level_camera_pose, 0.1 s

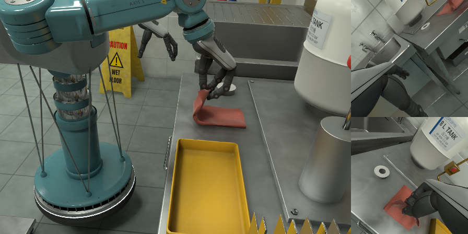R 90 317 611, -19 98 2, 98 19 -8, 0, tips 14 38 126, 22 49 125, 4 51 125. L -50 377 986, 0 100 0, -100 0 8, 96, tips 15 12 123, 21 -106 124, 4 -106 125. Camera 1241, 2 54 84, 100 -4 0
R523579403481598502598519492000t500500500i500500500m500500500 L487594496500600500400500508096t500500500i500500500m500500500

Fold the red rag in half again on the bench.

R528580403467594503594533493000t502516495i498492496m500497499 L488594496500600500400500508096
